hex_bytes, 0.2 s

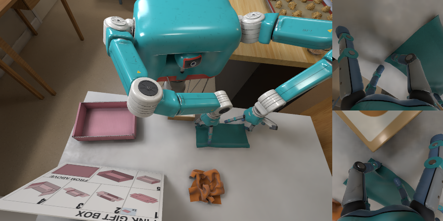R 227 714 301, 0 100 0, 100 0 7, 46, tips 0 -30 123, 96 0 108, 0 30 123, -91 0 113. L 423 710 311, 1 100 0, -3 0 -100, 26, tips 0 20 123, 92 0 112, 0 -20 123, -96 0 109. Base. Camera 1488, 4 88 47, 100 -5 0

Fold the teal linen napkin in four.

7FD7DA80C800800800A148008008008008008008008008008008008007F97E5809800800800C99800800800800800800800800800800800800800800800
